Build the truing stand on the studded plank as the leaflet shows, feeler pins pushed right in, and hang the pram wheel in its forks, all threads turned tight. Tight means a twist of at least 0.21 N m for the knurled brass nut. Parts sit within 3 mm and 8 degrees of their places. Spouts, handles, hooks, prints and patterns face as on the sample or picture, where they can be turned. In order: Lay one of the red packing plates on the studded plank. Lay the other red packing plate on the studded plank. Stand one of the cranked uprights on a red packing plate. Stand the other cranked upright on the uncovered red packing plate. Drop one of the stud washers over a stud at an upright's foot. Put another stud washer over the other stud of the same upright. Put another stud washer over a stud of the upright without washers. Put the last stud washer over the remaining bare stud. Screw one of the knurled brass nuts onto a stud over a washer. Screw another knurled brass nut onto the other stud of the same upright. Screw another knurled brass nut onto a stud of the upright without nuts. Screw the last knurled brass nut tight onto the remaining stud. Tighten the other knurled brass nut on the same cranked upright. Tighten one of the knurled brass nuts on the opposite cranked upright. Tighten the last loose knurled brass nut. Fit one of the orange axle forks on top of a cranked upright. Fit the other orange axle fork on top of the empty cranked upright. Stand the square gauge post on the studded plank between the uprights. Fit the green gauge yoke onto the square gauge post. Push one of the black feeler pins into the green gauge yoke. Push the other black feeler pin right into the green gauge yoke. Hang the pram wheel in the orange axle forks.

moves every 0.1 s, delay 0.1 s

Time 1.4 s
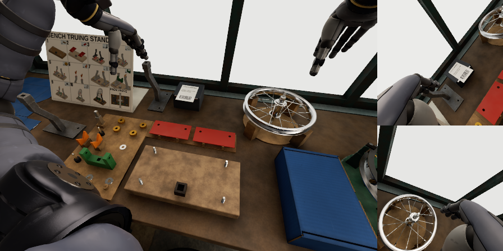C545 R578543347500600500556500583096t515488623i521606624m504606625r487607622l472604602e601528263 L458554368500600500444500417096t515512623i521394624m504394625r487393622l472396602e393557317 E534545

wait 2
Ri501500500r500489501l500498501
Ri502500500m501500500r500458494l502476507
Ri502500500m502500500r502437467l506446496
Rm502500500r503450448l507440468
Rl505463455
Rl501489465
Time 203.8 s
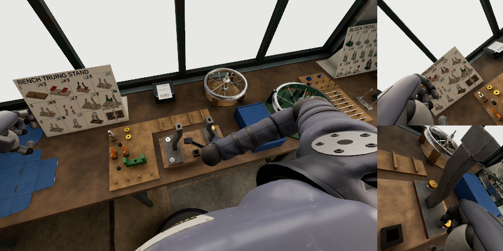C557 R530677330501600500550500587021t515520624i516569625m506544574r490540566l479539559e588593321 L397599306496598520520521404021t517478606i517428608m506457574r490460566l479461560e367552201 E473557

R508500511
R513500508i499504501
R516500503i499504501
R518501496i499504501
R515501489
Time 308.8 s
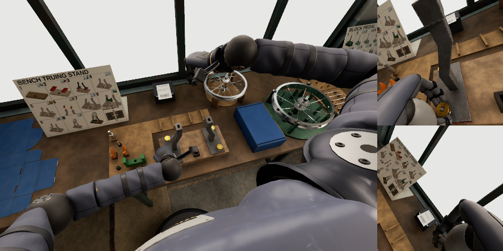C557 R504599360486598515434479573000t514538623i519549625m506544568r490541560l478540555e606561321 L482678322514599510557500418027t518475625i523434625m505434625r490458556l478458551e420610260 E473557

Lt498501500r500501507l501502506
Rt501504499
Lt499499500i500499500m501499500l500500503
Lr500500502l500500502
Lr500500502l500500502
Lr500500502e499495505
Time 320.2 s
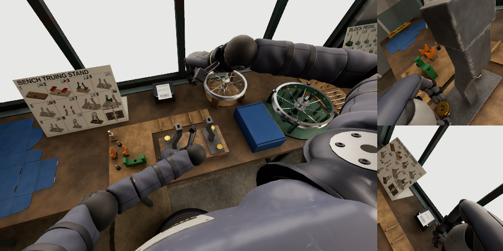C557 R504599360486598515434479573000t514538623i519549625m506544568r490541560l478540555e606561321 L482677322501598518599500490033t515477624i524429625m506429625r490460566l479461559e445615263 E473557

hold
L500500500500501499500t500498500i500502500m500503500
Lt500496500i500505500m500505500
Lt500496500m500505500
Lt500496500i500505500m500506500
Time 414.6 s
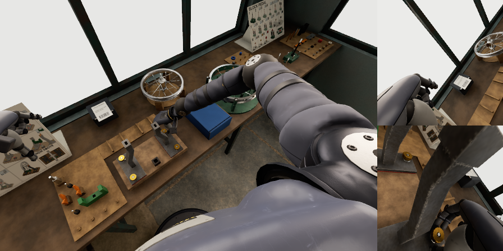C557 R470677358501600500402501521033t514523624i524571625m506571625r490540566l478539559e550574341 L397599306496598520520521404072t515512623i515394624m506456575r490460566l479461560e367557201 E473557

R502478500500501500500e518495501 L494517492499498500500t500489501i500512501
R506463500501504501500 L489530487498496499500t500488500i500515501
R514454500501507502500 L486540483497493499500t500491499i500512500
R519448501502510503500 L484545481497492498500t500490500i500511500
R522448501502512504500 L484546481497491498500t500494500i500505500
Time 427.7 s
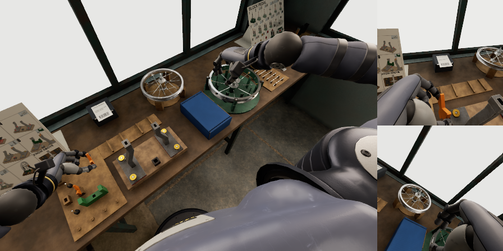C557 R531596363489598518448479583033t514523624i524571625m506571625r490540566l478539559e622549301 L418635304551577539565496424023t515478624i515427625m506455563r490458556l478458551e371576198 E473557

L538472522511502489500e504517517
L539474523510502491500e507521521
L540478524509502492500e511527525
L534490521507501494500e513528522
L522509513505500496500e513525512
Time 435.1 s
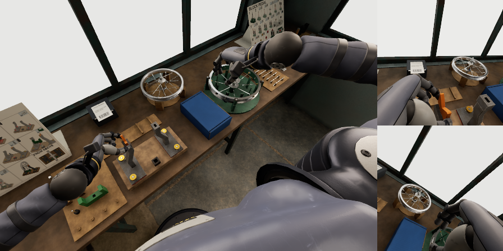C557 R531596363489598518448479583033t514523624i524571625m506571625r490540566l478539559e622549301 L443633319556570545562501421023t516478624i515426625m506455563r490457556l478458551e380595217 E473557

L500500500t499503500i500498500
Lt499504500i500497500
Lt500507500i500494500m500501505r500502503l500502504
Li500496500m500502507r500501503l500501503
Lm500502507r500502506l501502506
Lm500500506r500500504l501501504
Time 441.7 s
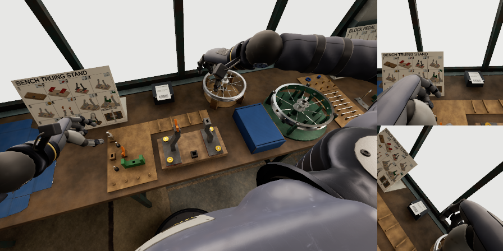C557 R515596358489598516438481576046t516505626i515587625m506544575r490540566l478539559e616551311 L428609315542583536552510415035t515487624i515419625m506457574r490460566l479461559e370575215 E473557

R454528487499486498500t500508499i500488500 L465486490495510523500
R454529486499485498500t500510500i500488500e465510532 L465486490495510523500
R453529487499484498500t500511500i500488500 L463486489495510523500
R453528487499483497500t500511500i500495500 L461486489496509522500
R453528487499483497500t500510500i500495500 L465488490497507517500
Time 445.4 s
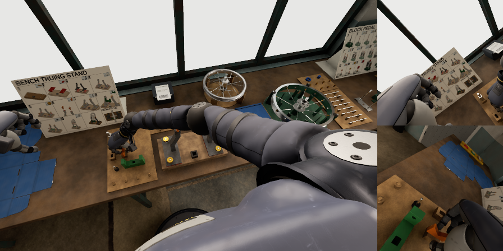C557 R424683333501600500403501475011t515528625i515565625m506544575r490540566l479539560e512597319 L397599306496598520520520404035t515487624i515419625m506457574r490460566l479461559e367558200 E473557

Rt500506500i500495500
Rt500505500i501495500
Rt500505500i501495500
Rt500505500i500499500
Rt500506499
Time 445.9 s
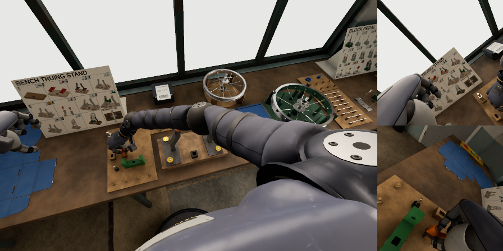C557 R423682333501600500403501475000t515536625i516560626m506544575r490540566l479539560e512597319 L397599306496598520520520404035t515487624i515419625m506457574r490460566l479461559e367558200 E473557

Rt500502499i500496499
Rt501507497i502489497m500500498r500500499l500500499
Rt501513495i503482494m500500497r500500497l500500497
Rt502517493i504480492m500500497l501500497
Rm500500497r500500497
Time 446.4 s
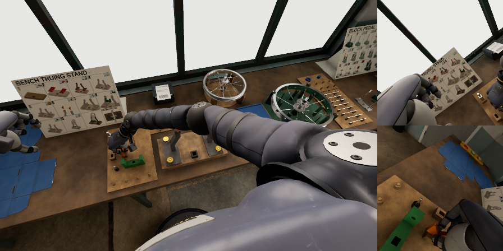C557 R423682333501600500403501475000t515539624i516559626m506544573r490540565l479539558e512597319 L397599306496598520520520404035t515487624i515419625m506457574r490460566l479461559e367558200 E473557

Rm500500497r500500497l501501498
Rt501515494m500500497r500500497l500500498
Rm500500497r500500497l500500498
R502500499m500500497r500500497l500500498
R501495499
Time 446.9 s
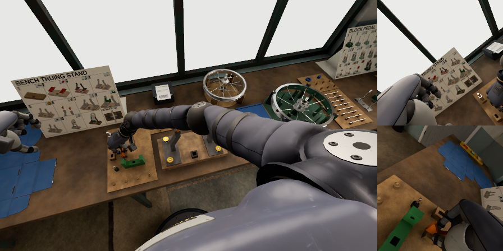C557 R423682333500600500403500475000t516541624i519559626m506544568r490540560l479540555e512597319 L397599306496598520520520404035t515487624i515419625m506457574r490460566l479461559e367558200 E473557

R501489499m500500497r500501497l500501498e505491510
R501484500
R501483500
R501476499t502515494m500501498r499501499l500501499
R500466500
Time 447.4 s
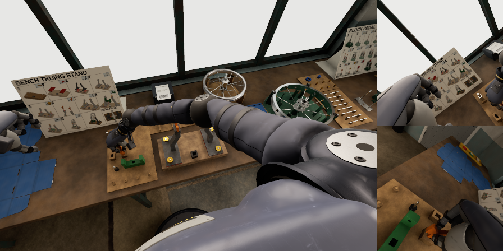C557 R424677333501600500403501475000t515541623i519558626m506544564r490541557l479541552e514593324 L397598306496598520520520404035t515487624i515419625m506457574r490460566l479461559e367558200 E473557

R500454500e511470523
R501447500t505515495r500502499e511465523
R502443500e512463521
R504444500e513465518
R510445501e517467517
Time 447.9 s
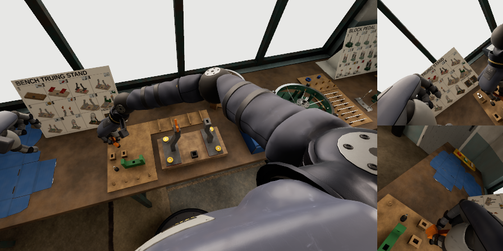C557 R424653333501600500403501475000t515541624i519557626m506545563r490543556l478542551e521577335 L397599306496598520520520404035t515487624i515419625m506457574r490460566l479461559e367558200 E473557

R518448502e524469516
R528453504e533471515
R538460505e540475513
R546469506t505516494e547480510
R551476506e551483507
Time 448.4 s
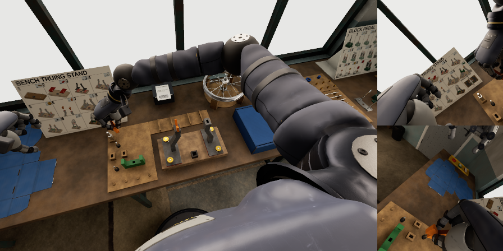C557 R436627334500600501403501475000t515541624i519558626m506545563r490543556l478542551e536561343 L397599306496598520520520404035t515487624i515419625m506457574r490460566l479461559e367558200 E473557

R553483507e553488503 Le500498500
R555487507e553492498
R555489508e554492494
R556492507t506516494
R556493507
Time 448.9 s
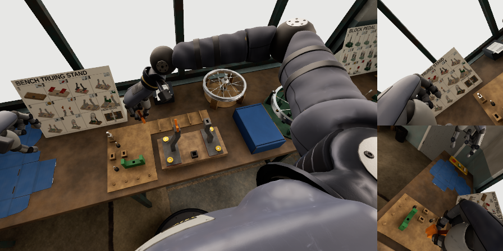C557 R463618338500600500403500475000t516541624i519558626m506545563r490543556l478542551e564554344 L397599306496598520520520404035t515487624i515419625m506457574r490460566l479461559e367557200 E473557

R556495507
R556496508
R556498508
R556500508e544496473
R556503507
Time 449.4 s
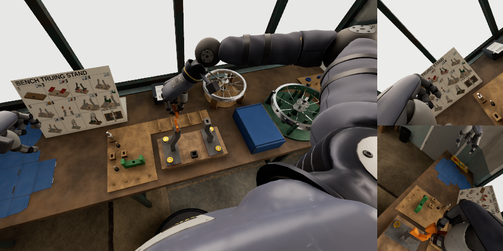C557 R493615342500600500403500475000t518540624i519558626m506545563r490543556l478542551e592554333 L397599306496598520520520404035t515487624i515419625m506457574r490460566l479461559e367557200 E473557

R554508507
R550514506
R535521505
R518526503500501499500
R506518501
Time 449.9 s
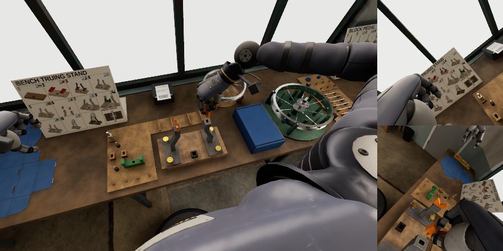C557 R519621345500600500403500475000t518540624i519558626m506545563r490543556l478542551e609554319 L397599306496598520520520404035t515487624i515419625m506457574r490460566l479461559e367557200 E473557

R500507500
R499500500
hold
hold
hold
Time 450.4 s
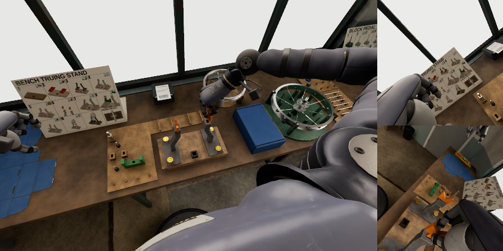C557 R521625345501600500403501476000t518540624i519558626m506545563r490543556l478542551e610555318 L397599306496598520520520404035t515487624i515419625m506457574r490460566l479461559e367557200 E473557

R499499501501503504500
R499498501501505507500
R500499500501504506500
R500499500
hold
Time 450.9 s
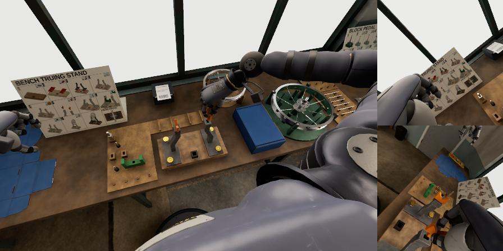C557 R520625346494600502402495480000t518540624i519558626m506545563r490543556l478542551e612554316 L397599306496598520520520404035t515487624i515419625m506457574r490460566l479461559e367557200 E473557

hold
Rt504517493i499482493
hold
R500501499i501483494
R500503499
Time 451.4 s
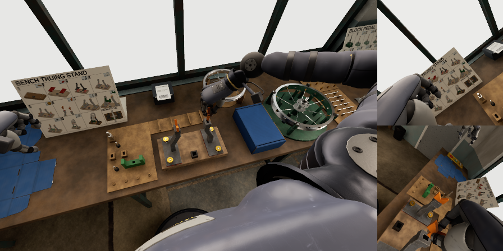C557 R520625346494600502402494481000t520540624i516558626m506545563r490543556l478542551e612554316 L397599306496598520520520404035t515487624i515419625m506457574r490460566l479461559e367557200 E473557

R500505500
R500506500t500516493
R499506500
R500505499
R500504499t498515494i503483493
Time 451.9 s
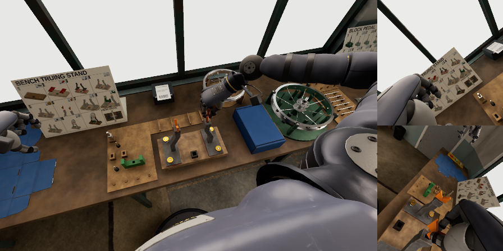C557 R520627346494600502402494481000t521541624i516558626m506545563r490543556l478542551e611555316 L397599306496598520520520404035t515487624i515419625m506457574r490460566l479461559e367557200 E473557

R500504500
R500505500
R500499500
hold
hold
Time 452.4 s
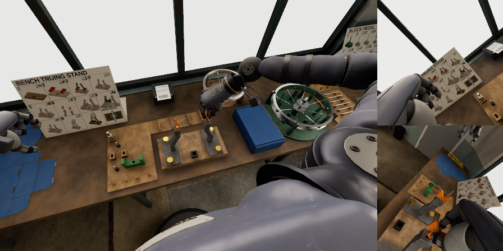C557 R520628346494600502402494480000t520541624i516558626m506545563r490543556l478542551e611555317 L397599306496598520520520404035t515487624i515419625m506457574r490460566l479461559e367557201 E473557

Rt498515494i503482493
hold
hold
hold
R501499500501500501500
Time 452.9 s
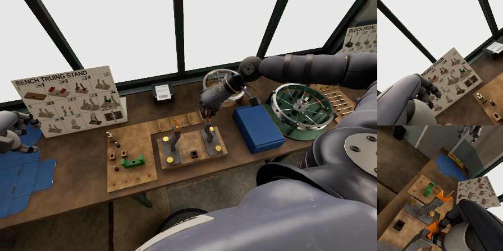C557 R520628346494600502402494481000t519541624i516558626m506545563r490543556l478542551e611555317 L397599306496598520520520404035t515487624i515419625m506457574r490460566l479461559e367557200 E473557

R501498500t498515494
R501499500
R500501501
R499501501
R498501500
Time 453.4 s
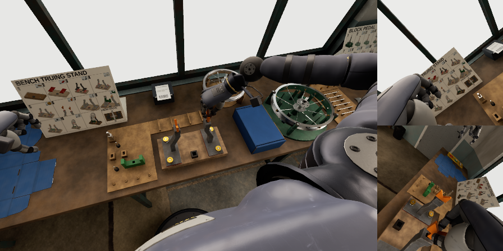C557 R520628346493600503402494481000t517541624i516558626m506545563r490543556l478542551e612555316 L397599306496598520520520404035t515487624i515419625m506457574r490460566l479461559e367557200 E473557

R499500499
R500500498
R501500498
hold
R502501499
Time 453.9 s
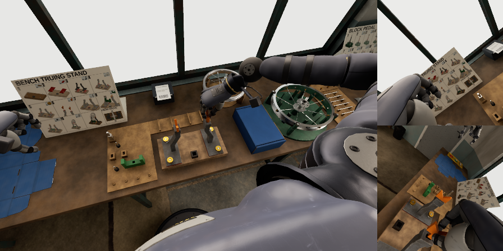C557 R520628346493600503402494481000t516541624i516558626m506545563r490543556l478542551e612555316 L397599306496598520520520404035t515487624i515419625m506457574r490460566l479461559e367557200 E473557

R502501500t499515494
R501501501
R500501502
hold
R499501501
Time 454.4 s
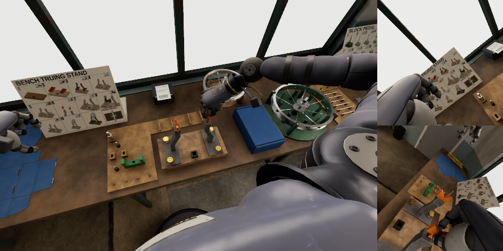C557 R521629346493600503402493481000t515541624i516558626m506545563r490543556l478542551e612555316 L397599306496598520520520404035t515487624i515419625m506457574r490460566l479461559e367557200 E473557

R499502501
R500502500
hold
hold
hold
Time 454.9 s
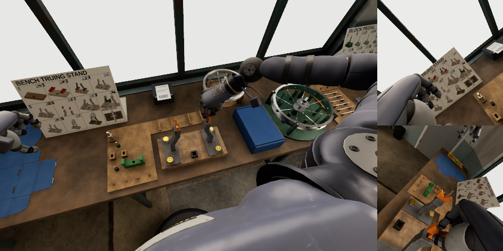C557 R520629346493600503402493481000t515541624i516558626m506545563r490543556l478542551e612556316 L397599306496598520520520404035t515487624i515419625m506457574r490460566l479461559e367557201 E473557

R500504501
R499506501
R499508501
R500500501
R501499501
hold
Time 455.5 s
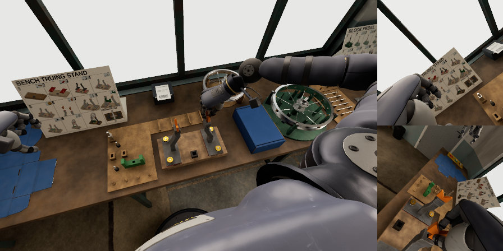C557 R520629346493600503402494480000t514540624i516558626m506545563r490543556l478542551e611556317 L397599306496598520520520404035t515487624i515419625m506457574r490460566l479461559e367557201 E473557

hold
hold
hold
hold
hold
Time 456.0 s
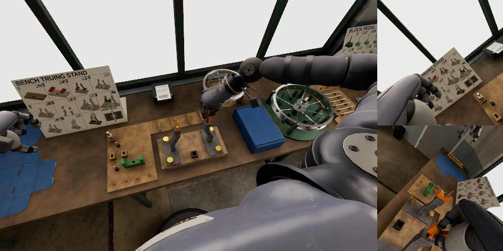C557 R520629346493600503402494481000t514540624i516558626m506545563r490543556l478542551e612556316 L397599306496598520520520404035t515487624i515419625m506457574r490460566l479461559e367557200 E473557

R500498500
R500496499499500500500
R500497500t502516493
R500500502
R499501501
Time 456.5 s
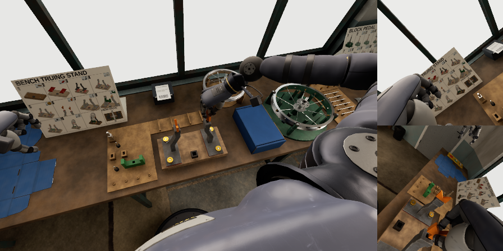C557 R520628346493600502402493481000t514540624i516558626m506545563r490543556l478542551e612556316 L397599306496598520520520404035t515487624i515419625m506457574r490460566l479461559e367557200 E473557

R498501500
R498500498
R500500498
R501500498
R502500498
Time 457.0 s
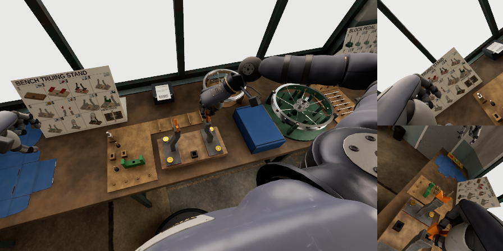C557 R520628346493600502402493481000t514540623i516557626m506545563r490543556l478542551e611556317 L397599306496598520520520404035t515487624i515419625m506457574r490460566l479461559e367557200 E473557

R502500499
R502500500
R502500501
R501500502
R499500502t503516494
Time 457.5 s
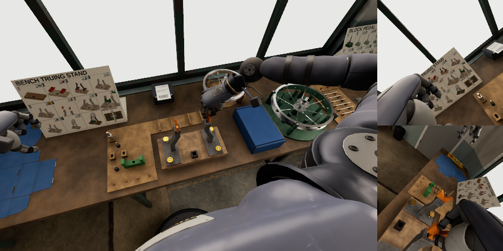C557 R521629346493600502402493481000t514540623i516557626m506545563r490543556l478542551e612556316 L397599306496598520520520404035t515487624i515419625m506457574r490460566l479461559e367557200 E473557

R498500502
R499501500
R499501498
R500501498
hold
